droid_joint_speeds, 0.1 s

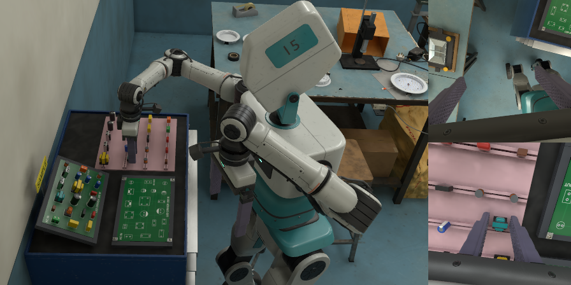R joints 88 63 -79 108 -88 99 -113, 432 -312 26, 0 0 -100, 38 93 0, 38. L joints 151 44 -110 89 -47 115 -133, 365 259 322, 0 0 -100, 0 -100 0, 128. Torso joints 380. Base. Camera 763 949 1202, -34 -68 -65, -91 40 7

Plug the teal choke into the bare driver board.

[0.00, 0.00, 0.00, 0.00, 0.00, 0.00, 0.00, 1.00, 0.00, 0.00, 0.00, 0.00, 0.00, 0.00, 0.00, 0.00, 0.000, 0.000, 0.000, 0.00]
